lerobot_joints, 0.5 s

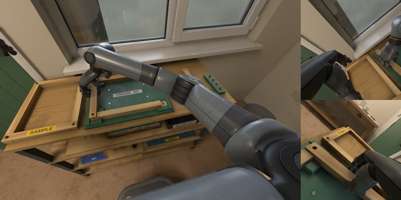R joints 71 14 -51 69 83 -69 -35, 590 160 52, 3 2 -100, -6 100 2, 24, tips 17 27 123, 25 68 125, 6 68 125, -14 67 121. L joints 35 82 4 123 81 -96 41, 511 327 305, 0 0 -100, -100 0 0, 96, tips 17 13 122, 29 -106 123, 6 -107 125, -18 -107 121. Torso joints 498. Base. Head -14 50. Camera 125 -18 488, 62 -15 -77, -24 -97 0
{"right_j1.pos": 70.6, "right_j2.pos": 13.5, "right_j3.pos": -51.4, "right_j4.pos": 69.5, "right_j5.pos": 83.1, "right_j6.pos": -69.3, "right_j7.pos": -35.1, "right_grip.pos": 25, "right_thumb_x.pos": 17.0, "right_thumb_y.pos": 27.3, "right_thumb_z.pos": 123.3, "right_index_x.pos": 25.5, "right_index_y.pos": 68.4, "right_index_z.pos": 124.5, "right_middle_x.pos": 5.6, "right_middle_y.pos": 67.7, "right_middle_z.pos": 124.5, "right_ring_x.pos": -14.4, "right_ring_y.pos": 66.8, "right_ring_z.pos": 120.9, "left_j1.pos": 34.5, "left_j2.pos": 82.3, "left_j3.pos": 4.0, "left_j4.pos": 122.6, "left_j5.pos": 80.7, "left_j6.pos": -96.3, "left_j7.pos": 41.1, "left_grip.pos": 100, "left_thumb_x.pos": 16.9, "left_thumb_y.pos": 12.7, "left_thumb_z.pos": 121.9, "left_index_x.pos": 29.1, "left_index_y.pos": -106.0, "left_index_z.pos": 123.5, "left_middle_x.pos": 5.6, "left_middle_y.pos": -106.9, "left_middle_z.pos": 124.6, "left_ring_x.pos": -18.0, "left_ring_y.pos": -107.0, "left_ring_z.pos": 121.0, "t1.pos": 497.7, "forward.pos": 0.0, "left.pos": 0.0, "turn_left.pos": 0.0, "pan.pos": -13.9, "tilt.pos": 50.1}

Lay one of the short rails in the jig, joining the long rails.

{"right_j1.pos": 70.5, "right_j2.pos": 12.3, "right_j3.pos": -51.3, "right_j4.pos": 66.5, "right_j5.pos": 84.2, "right_j6.pos": -69.9, "right_j7.pos": -36.4, "right_grip.pos": 10, "right_thumb_x.pos": 19.1, "right_thumb_y.pos": 51.5, "right_thumb_z.pos": 115.3, "right_index_x.pos": 24.5, "right_index_y.pos": 54.7, "right_index_z.pos": 120.5, "right_middle_x.pos": 5.6, "right_middle_y.pos": 59.9, "right_middle_z.pos": 121.8, "right_ring_x.pos": -14.4, "right_ring_y.pos": 61.9, "right_ring_z.pos": 120.0, "left_j1.pos": 34.5, "left_j2.pos": 82.3, "left_j3.pos": 4.0, "left_j4.pos": 122.7, "left_j5.pos": 80.8, "left_j6.pos": -96.3, "left_j7.pos": 41.1, "left_grip.pos": 100, "left_thumb_x.pos": 16.9, "left_thumb_y.pos": 12.7, "left_thumb_z.pos": 121.9, "left_index_x.pos": 29.1, "left_index_y.pos": -106.0, "left_index_z.pos": 123.5, "left_middle_x.pos": 5.6, "left_middle_y.pos": -106.9, "left_middle_z.pos": 124.6, "left_ring_x.pos": -18.0, "left_ring_y.pos": -107.0, "left_ring_z.pos": 121.0, "t1.pos": 497.7, "forward.pos": 0.0, "left.pos": 0.0, "turn_left.pos": 0.0, "pan.pos": -13.9, "tilt.pos": 50.0}
